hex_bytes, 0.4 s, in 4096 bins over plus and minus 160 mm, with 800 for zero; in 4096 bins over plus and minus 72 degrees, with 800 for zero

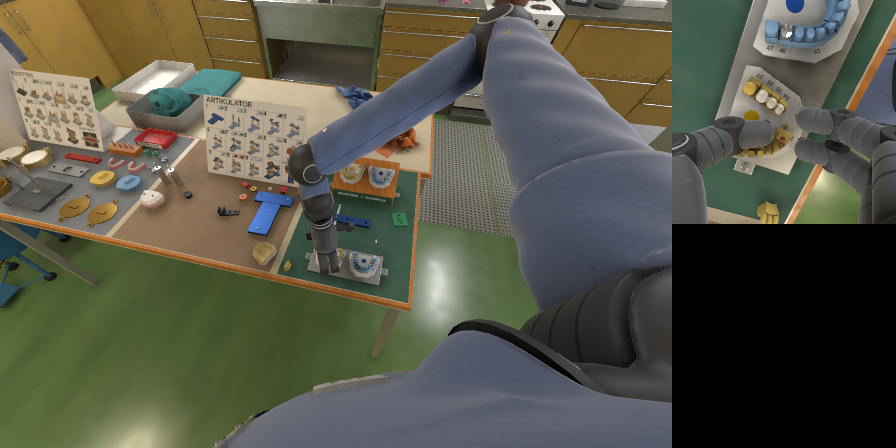R -20 740 431, 10 99 -4, 10 -5 -99, 18, tips 0 -21 159, 15 20 160, -15 21 160. Base. Head -20 52. Camera 782, 0 79 61, 100 0 0

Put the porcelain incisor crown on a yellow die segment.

A9B74B7488587F54E5E9C8008008008007F07FA8007E77FB800800800800800
